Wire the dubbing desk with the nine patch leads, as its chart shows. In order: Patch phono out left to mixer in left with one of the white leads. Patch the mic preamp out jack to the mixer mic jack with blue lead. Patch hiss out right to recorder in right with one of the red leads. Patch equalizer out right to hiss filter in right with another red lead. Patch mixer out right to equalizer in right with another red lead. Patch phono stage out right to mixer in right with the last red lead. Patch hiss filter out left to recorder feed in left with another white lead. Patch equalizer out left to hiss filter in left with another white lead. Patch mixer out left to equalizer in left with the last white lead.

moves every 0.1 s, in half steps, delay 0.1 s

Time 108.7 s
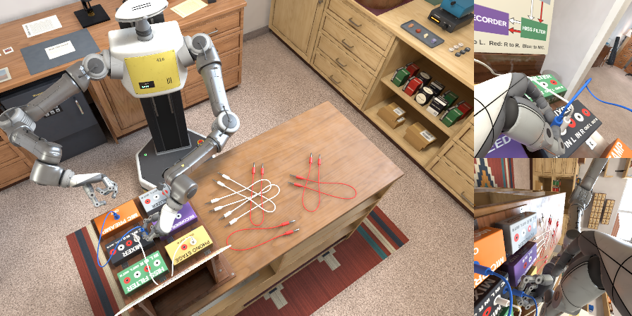C557 R390773382558555439572500569012t517531622i518571624m507547580r489543571e289757455 L418799363419559492486495599000t518460622i519437624m507451568r489453560e495776470

Lt498493498
L501506496t498489495i502510495m500500501r500501501
L501508496t499483493i503515492
L499512496t499482492i503516491
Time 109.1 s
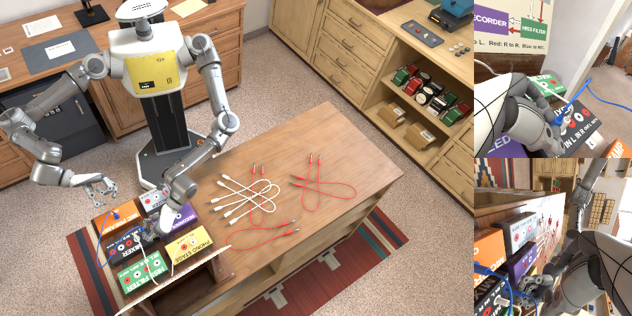C557 R390773382558555439572500569012t517531622i518571624m507547580r489543571e289757455 L418799363419559492487495599000t518460622i519437624m507451569r489454561e495776470

L498520494t500480491i504518490m500500499
L500528494t500477489i504521488r499499499
L501532496t501474486i505524485
L499534496t502471484i506526483
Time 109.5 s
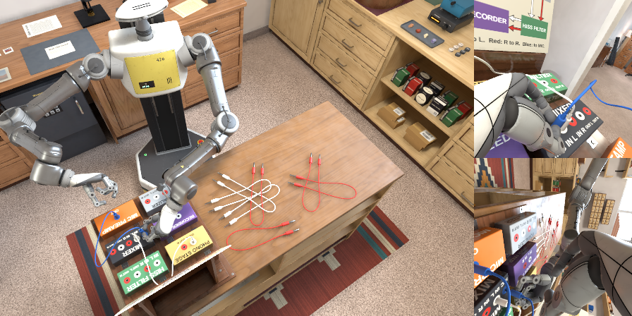C557 R390773382558555439572500569012t517531622i518571624m507547580r489543571e289757455 L418801363419558491486496599000t518459622i520438623m507451568r489453560e494778471

L497534495t502468481i506529480
L495536495t503465479i507531477
L495538495t503465479
L492532494t504470483i506525482
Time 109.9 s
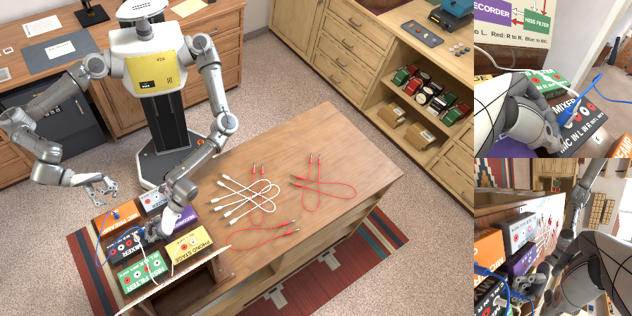C557 R390773382558555439572500569012t517531622i518571624m507547580r489543571e289757455 L419805363419559491486496599000t519454619i520444619m507451568r488453560e493779471

Lt504471484
Lt504471484r501500501
Lt504471484
Lt504471484
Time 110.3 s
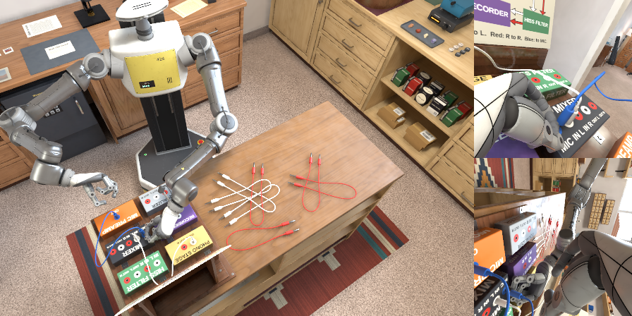C557 R390773382558555439572500569012t517531622i518571624m507547580r489543571e289757455 L419805363420560491486497599000t519454619i520444620m507451568r488454559e493779471

Lt504471484
Lt504471484
Lt502477488i504519487m500500502r501501502
Lt499496498i500503498m500501505r501502506
Lt497512503i498488504m499501510r501502510
Lt497515503i497485504m499501506r500501507
Lt497517504i498487505r500500505
